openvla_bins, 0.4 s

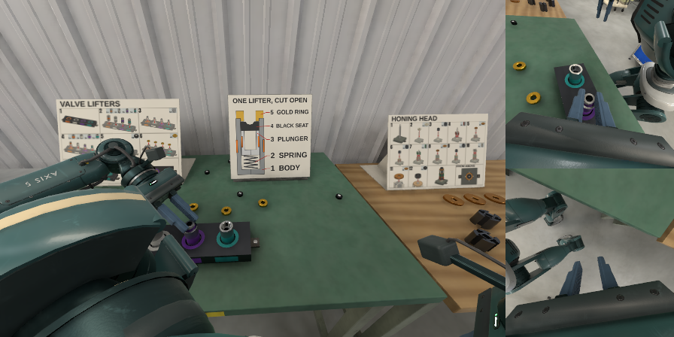R 248 245 204, 0 83 55, 78 -34 52, 30. L -141 115 366, 73 68 -1, -46 48 -75, 19. Base. Head 42 33. Camera 382, 0 -84 -55

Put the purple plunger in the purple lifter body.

128 128 128 128 128 128 69 128 128 128 128 128 128 69 128 128 128 128 128
